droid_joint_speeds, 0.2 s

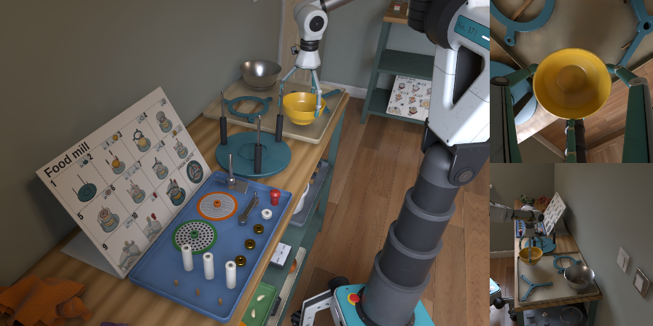R joints 80 114 -102 120 -98 70 17, 218 -500 92, 0 0 -100, -99 17 0, 146, tips 0 -80 200, 69 40 201, -69 40 200. Torso joints 459. Base. Camera 574 624 717, -11 -79 -61, -99 13 1

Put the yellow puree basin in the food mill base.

[0.13, 0.18, 0.61, 0.14, 0.34, 0.64, -0.09, 0.25, 0.000, 0.000, 0.000, 0.000, 0.000, 0.000, 0.000, 0.000, 0.000, -0.015, 0.000, 0.000, 0.00]
